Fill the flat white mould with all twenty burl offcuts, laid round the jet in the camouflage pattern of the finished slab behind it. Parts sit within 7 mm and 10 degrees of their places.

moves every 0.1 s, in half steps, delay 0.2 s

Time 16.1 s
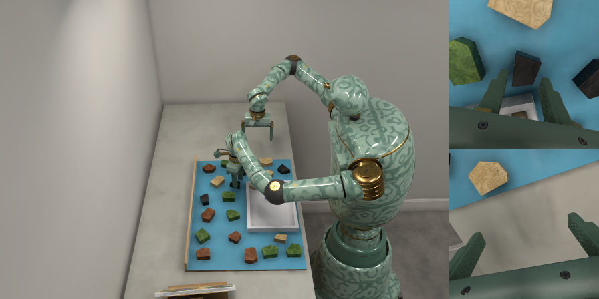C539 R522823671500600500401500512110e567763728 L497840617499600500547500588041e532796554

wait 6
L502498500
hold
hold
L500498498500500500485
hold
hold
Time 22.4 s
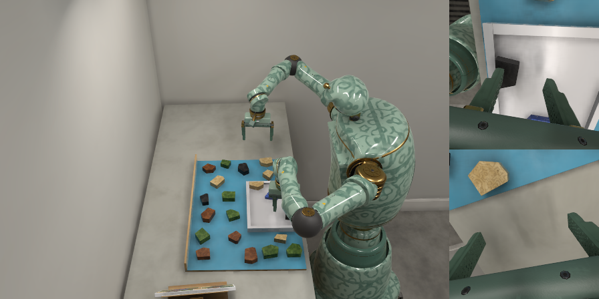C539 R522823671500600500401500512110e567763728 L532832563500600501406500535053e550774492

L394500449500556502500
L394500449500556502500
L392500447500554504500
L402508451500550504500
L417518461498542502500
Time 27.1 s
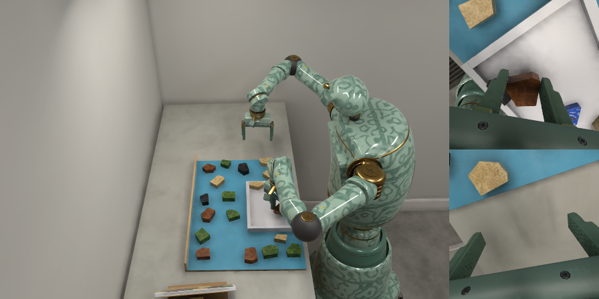C539 R522823671500600500401500512110e567763728 L535831565500600499433500574042e548776495

L502514500
L502520500
L502522500
L502518500
L504512500
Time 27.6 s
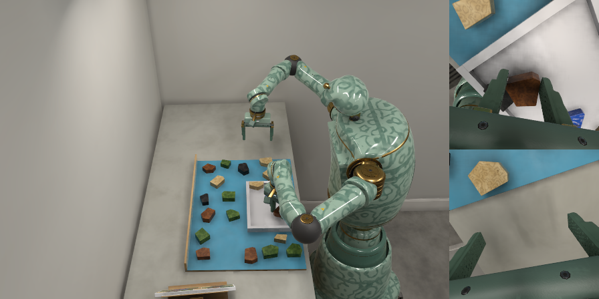C539 R522823671500600500401500512110e567763728 L535836565500600499433500574042e548779495

L502506500
hold
hold
R500498500500500500460 L502500500500500500510
R500498500500500500460 L502500500500500500504
R502500500500500500460
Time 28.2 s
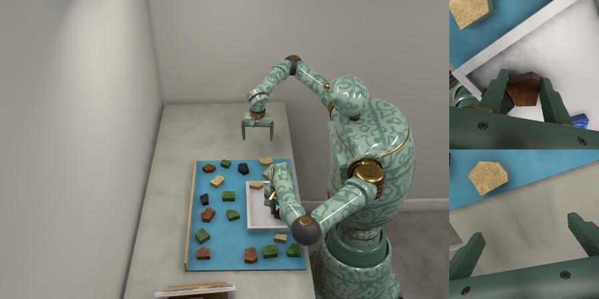C539 R522823671500600500401500512110e567763728 L535838565500600499433500574042e548780495

R502500500500500500478
hold
hold
R500498498 L500496500
R496502490500498500500 L500480498
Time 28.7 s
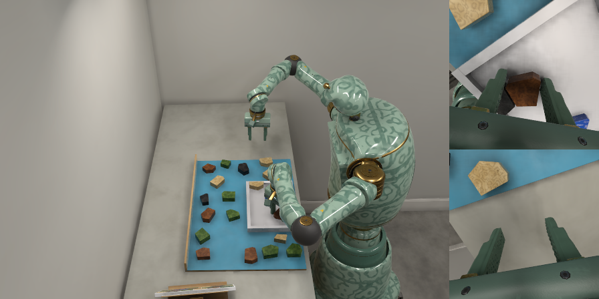C539 R522823671500600500401500512055e567763728 L535838565500600499433500574046e548780495

R489506480500494500500 L500466498
R473512457500486500500 L500466496500496500500
R456520433498478500500 L500474486500490500500
R447526420498474500500 L495482454500474500500
R445528418500472502500 L489484422500456500500
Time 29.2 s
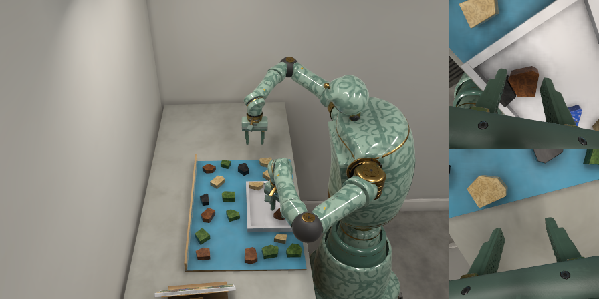C539 R516826662501600500400501502055e558763720 L535831564499600499430500571046e549776493

R454532425500476502500 L489486398500440500500
R462534441498482502500 L486486384500430500500
R479526467498488502500 L486486378500426500500
R492516488 L486486376500426500500
R498506498 L486486376498426500500
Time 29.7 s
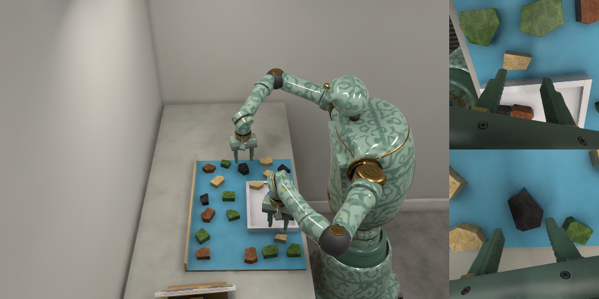C539 R505835645501600500402501482055e544767704 L531827536500600500402499521046e572774476

L484486378498428500500
L484488382498430500500
L486488392498436500500
L492490426498456500500
L495494460498476500500
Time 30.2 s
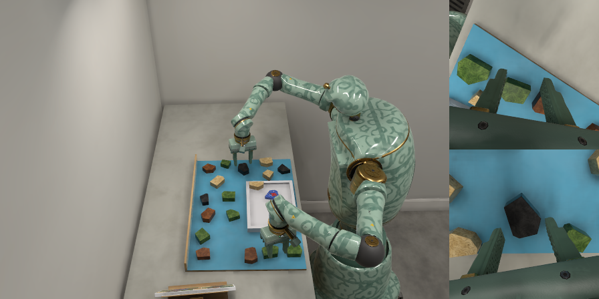C539 R504836644500600500402500482055e544768704 L528824503499600501410500456046e591776468

L495498484498490500500
hold
hold
hold
hold
hold
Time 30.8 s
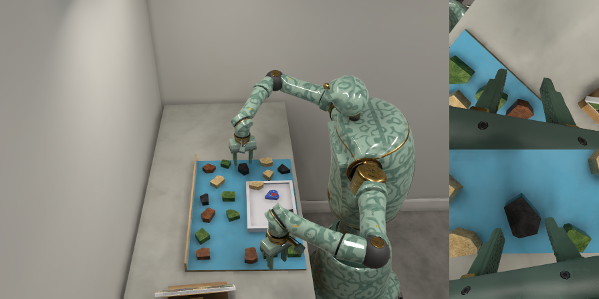C539 R504836644500600500402500482055e544768704 L527823498499600500416500446046e592777468

hold
R500498500
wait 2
R500512500
R498522500
R498524500
R500518500
hold
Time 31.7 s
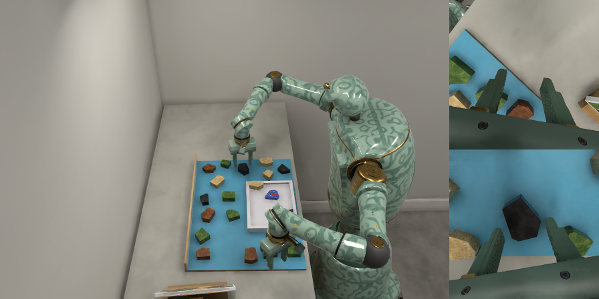C539 R504839644500600500402500482055e544770703 L527823498499600500416500446046e592777468

R502502500
hold
hold
R500498502500500500485
hold
hold
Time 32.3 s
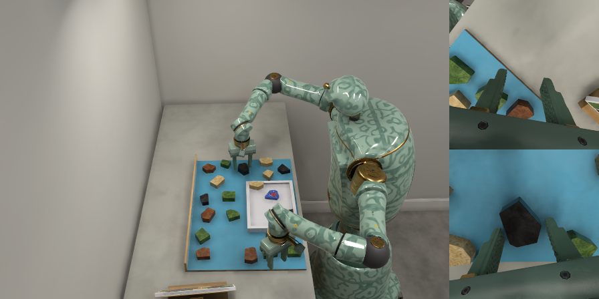C539 R504841644500600500402500482055e543770703 L527823498499600500416500446046e592777468

hold
R502496500
R502480500500500500496
R502462498
R502454494
R504454486500504500500
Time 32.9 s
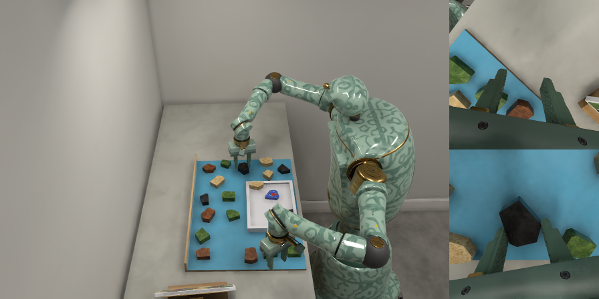C539 R504837644500600500402500482044e544768703 L527823498499600500416500446046e592777468

R511468458500510500500
R522484425500514500500
R527496399500520500500
R530498385500524500500
R534498381500524500500
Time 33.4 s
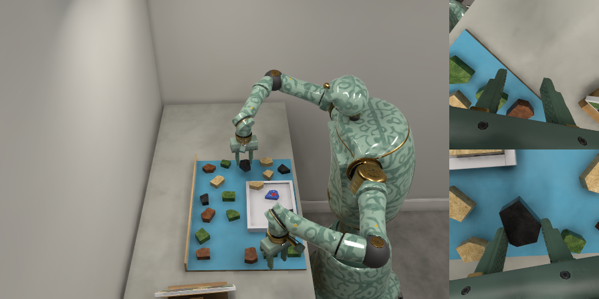C539 R508830629500600500400500493044e540765693 L527823498499600500416500446046e592777468

R534498379500524500500
R532500379500524500500
R532500377498524502500
R532500379498524502500
R532498381498524502500
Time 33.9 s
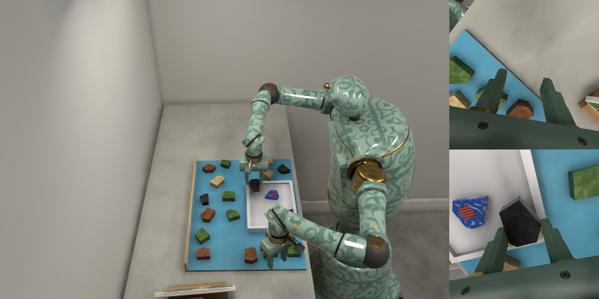C539 R517830595500600501401500517044e534767664 L527823498499600500416499446046e592777468

R530500385498522502500
R529502395498520502500
R520502427498514500500
R511500462498508500500
R502498486
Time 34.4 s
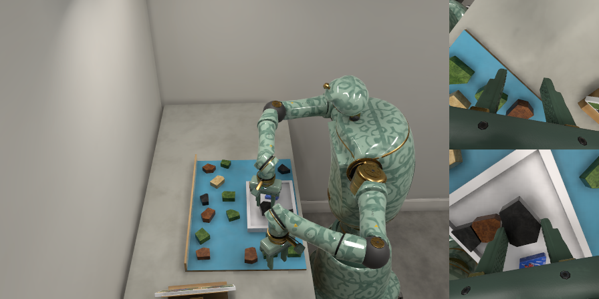C539 R525830567500600500406500535044e540769637 L527823498499600500416499446046e592777468

hold
hold
hold
R500502502
R500504500
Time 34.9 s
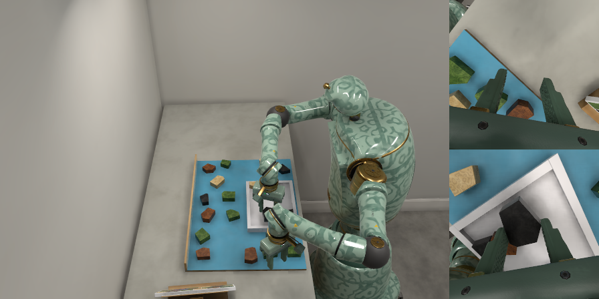C539 R525830564500600500407500537044e540769635 L527823498499600500416500446046e592777468

R500508500
R502514500
R502520500
R502524500
R502520500
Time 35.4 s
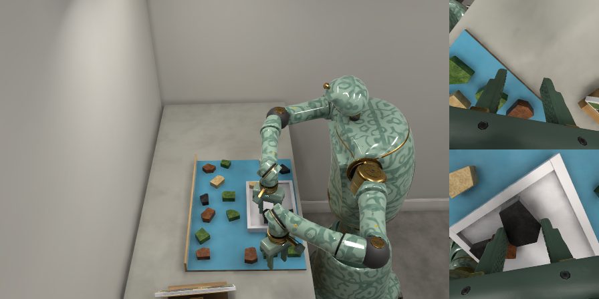C539 R525834564500600500407500537044e540772635 L527823498499600500416500446046e592777468

R504512500
hold
hold
hold
R500500500500500500510
R500500500500500500506
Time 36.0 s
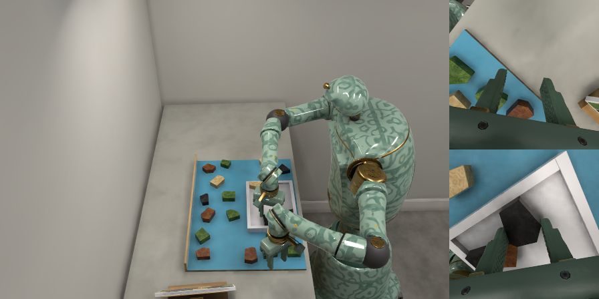C539 R526837564500600500407500537044e540773635 L527823498499600500416500446046e592777468

hold
hold
R502488502
R502472500
R496470504
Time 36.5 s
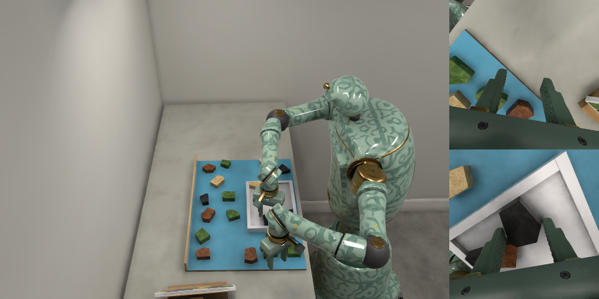C539 R525836564500600500407500537050e540773635 L527823498499600500416500446046e592777468

R488480512500502502500
R473492535500506500500
R452496562500510500500
R437496580500512500500
R427496588500512500500
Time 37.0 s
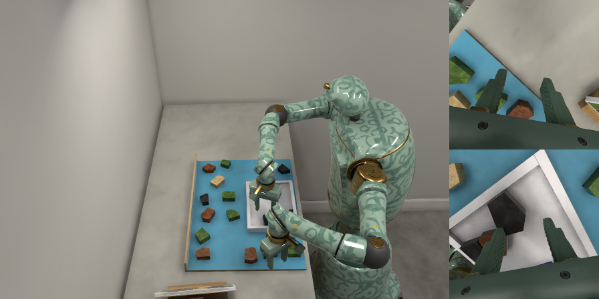C539 R519832572500600500409500541050e538770642 L527823498499600500416500446046e592777468

R425498590502514500500
R425500590502514500500
R427498590500514500500
R425498592500514500500
R425500592500514502500
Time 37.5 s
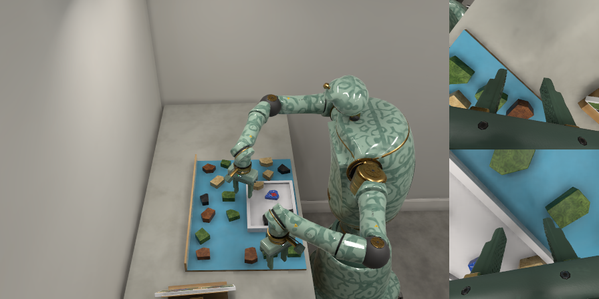C539 R498831597500600500415500552050e534769659 L527823498499600500416500446046e592777468

R427500590500516502500
R433506582502514500500
R442516570502510500500
R462520549500508502500
R481518525
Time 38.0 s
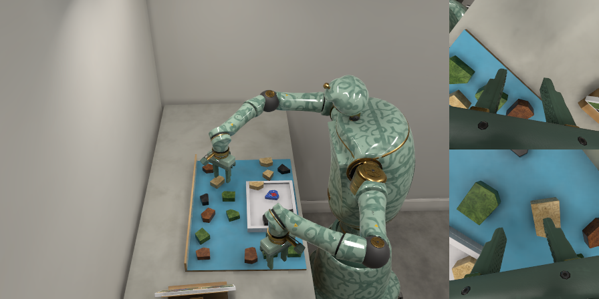C539 R479833620500600500422500563050e534771667 L527823498499600500416499446046e592777468

R494510506
R500504500
hold
hold
R502498500
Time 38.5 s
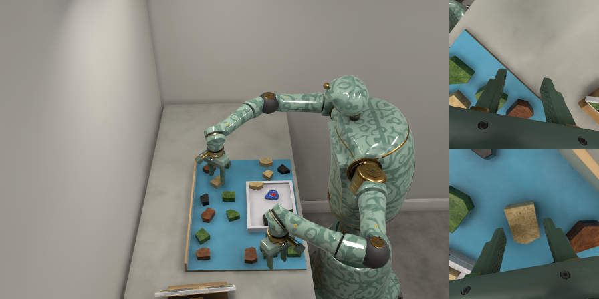C539 R476836623499600500423500564050e534773667 L527823498499600500416500446046e592777468

R502504500
R504516500
R504524500500502500500
R502522500
R502512500
R502504500
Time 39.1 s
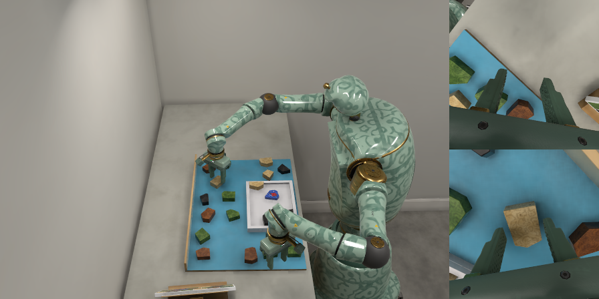C539 R477840623499600500424500565050e534776668 L527823498499600500416500446046e592777468

hold
hold
R500500500500500500485
hold
hold
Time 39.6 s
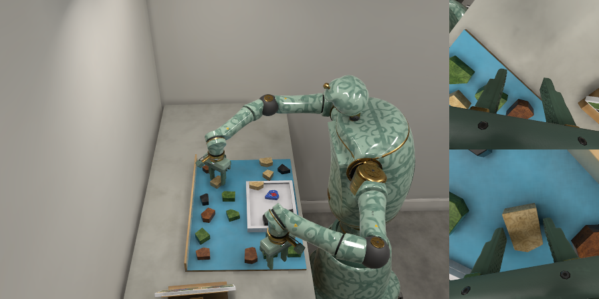C539 R477841623499600500424500565039e533776667 L527823498499600500416500446046e592777468

hold
R502496500
R502478500
R502460500
R504452498500502500500
R510452490500506500500
R533466467500520500500
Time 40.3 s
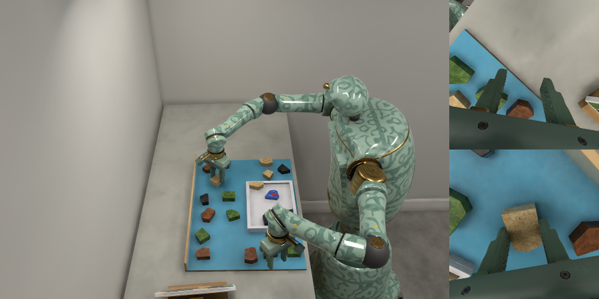C539 R477836623499600500424499565039e534772668 L527823498499600500416500446046e592777468

R558484440500534500500e500494498
R577494419500546500500
R589498409500554498500
R593500405500556498500
R593500405500556498500
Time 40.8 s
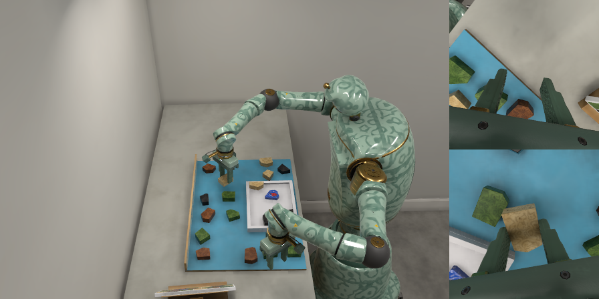C539 R493830606499600500451499587039e534769665 L527823498499600500416500446046e592776468

R589500409500554500500
R579500417498550500500
R556500442498536500500
R531500469500520498500
R514500488
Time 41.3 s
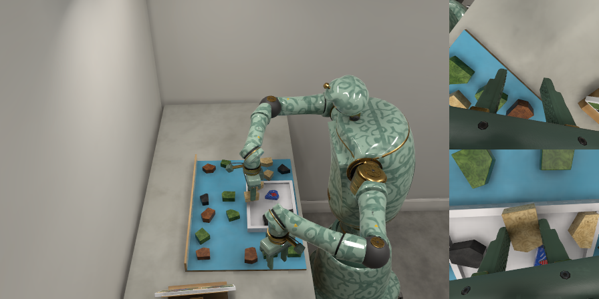C539 R514830584500600500493500600039e535771653 L527823498499600500416500446046e592776468

hold
hold
hold
R498502502500502502500
R496504500
R498508500500502500500
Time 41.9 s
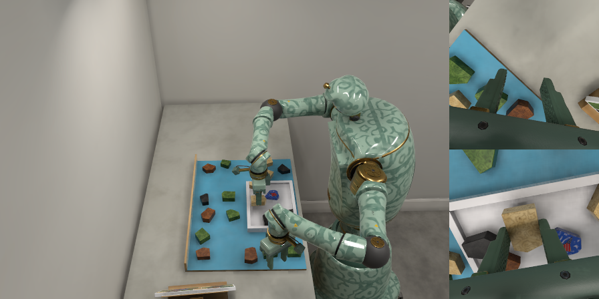C539 R517830581500600500499500600039e535772651 L527823498499600500416500446046e592776468

R500514500
R500522500
R500524500
R500520500
R498514502
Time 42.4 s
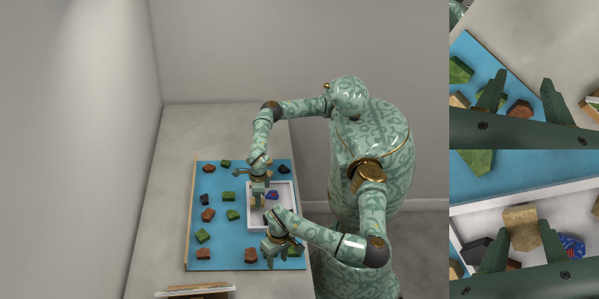C539 R516835581500600500500500600039e535775651 L527823498499600500416500446046e592776468

hold
R500500500
hold
hold
R500498502500500500512
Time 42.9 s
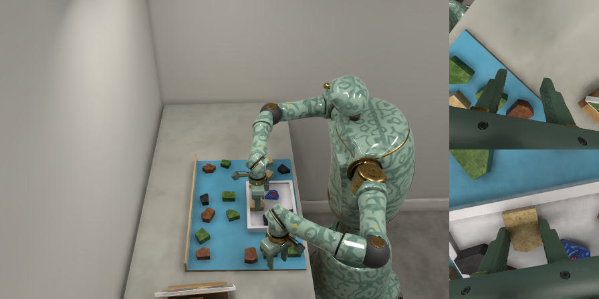C539 R516837581500600500500500600039e535776651 L527823498499600500416500446046e592776468

hold
hold
R502500500
R502496500
R502480500
R500466502
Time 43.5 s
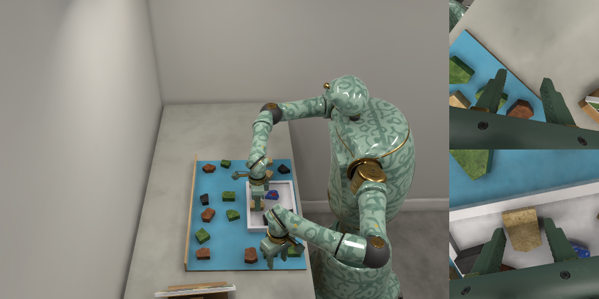C539 R516837581500600500500500600051e535776651 L527823498499600500416500446046e592776468

R492474506
R480486513500502500500
R457494529500504500500
R433496546498506500500
R420498557498508500500
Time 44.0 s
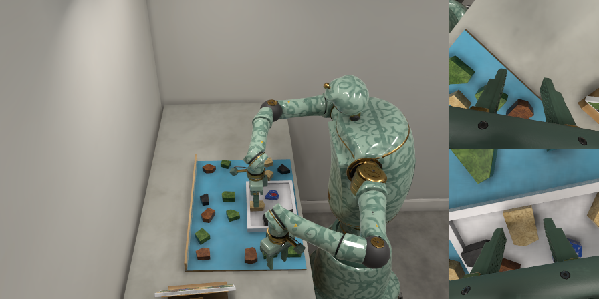C539 R512832584500600500501500600051e535772653 L527823498499600500416500446046e592776468

R416502559500508500500
R426512552500508502500
R441522540500506502500
R467520523
R488514508
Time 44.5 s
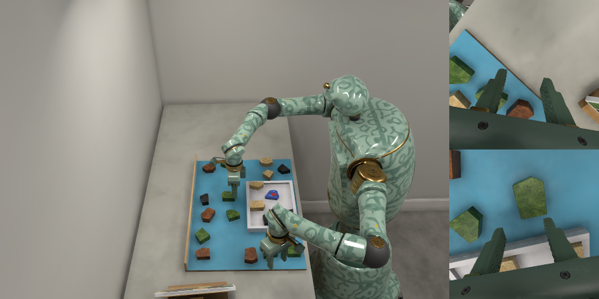C539 R491834598500600499508501600051e534774656 L527823498499600500416499446046e592776468

R498506502
hold
hold
R500510500
R500520500
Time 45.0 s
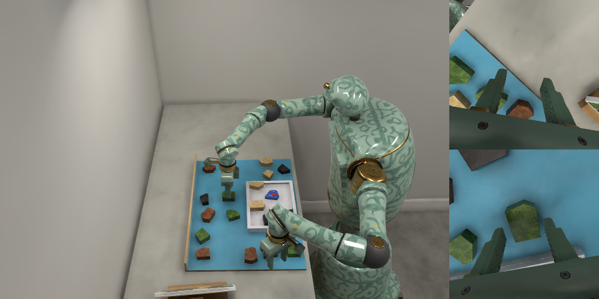C539 R488836600500600499509501600051e534776656 L527823498499600500416500446046e592776468

R500522498
R502518500
R502510500
hold
hold
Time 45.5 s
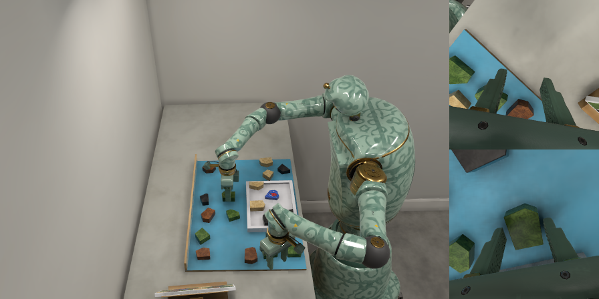C539 R488841600500600500509500600051e534778656 L527823498499600500416500446046e592776468

R502498500500500500486
hold
hold
hold
R500496500
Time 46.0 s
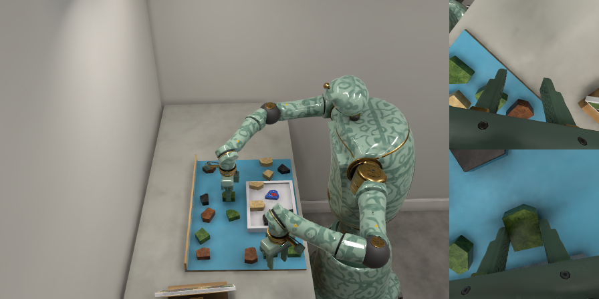C539 R488841600500600500509500600040e534778655 L527823498499600500416500446046e592776468

R500478502500500500496
R502460500
R506452500
R516452497e500478510
R548466490
R581484481
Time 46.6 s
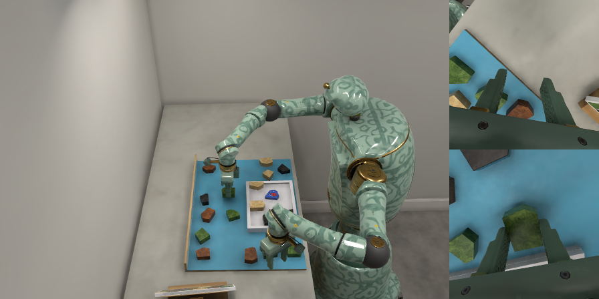C539 R489833600500600500509500600040e534773657 L527823498499600500416500446046e592776468

R609494474500498500500
R625498472
R633500472500498498500
R633502472502496498500
R627502472
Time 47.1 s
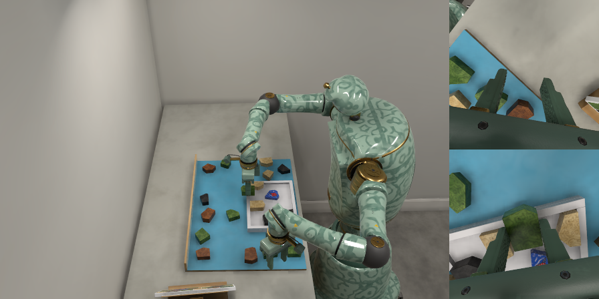C539 R515829594498600499508501600040e534772664 L527823498499600500416500446046e592776468

R613502474500498498500
R579502481e499516478
R546502491
R520502495
hold
